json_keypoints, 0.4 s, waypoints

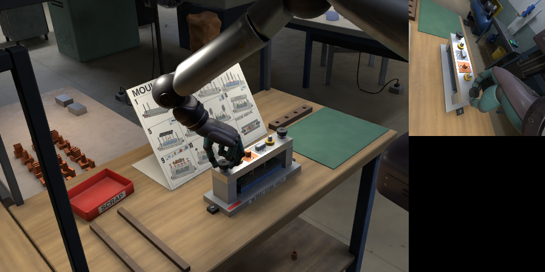R 521 224 127, 0 0 -100, -46 -89 1, 23, tips 14 26 124, 24 65 125, 6 63 125, -10 43 56, -22 41 51. Base. Camera -212 664 702, 76 -41 -50, -50 -87 -6
{"arm": {"points": [521.7, 224.6, 247.3, 531.3, 243.1, 127.2, 511.4, 205.0, 127.4], "thumb": [14.3, 26.1, 124.2], "index": [23.7, 65.2, 125.3], "middle": [6.2, 62.9, 125.4], "ring": [-10.0, 43.2, 55.8], "little": [-21.7, 41.4, 50.7]}, "base": [0.0, 0.0, 0.000]}

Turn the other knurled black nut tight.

{"arm": {"points": [523.7, 224.5, 247.9, 511.3, 250.6, 128.0, 535.6, 198.5, 127.9], "thumb": [14.8, 21.6, 124.1], "index": [23.6, 71.4, 125.2], "middle": [6.3, 73.5, 125.3], "ring": [-9.9, 42.0, 61.1], "little": [-21.6, 39.4, 55.7]}}
